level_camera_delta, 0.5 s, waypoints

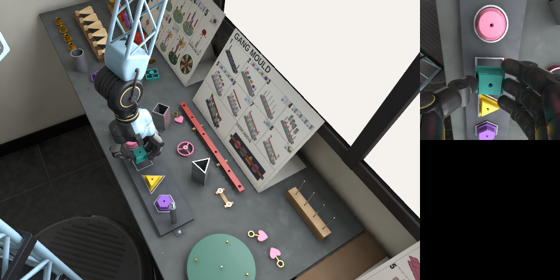R -163 826 532, 4 100 4, 87 -5 49, 32, tips 0 -28 176, 30 23 177, 0 27 179, -30 23 177. Camera 905, 5 82 57, 100 -6 0

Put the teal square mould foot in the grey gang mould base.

R499515500500500500485t500502500i500499500m500497499r500501500
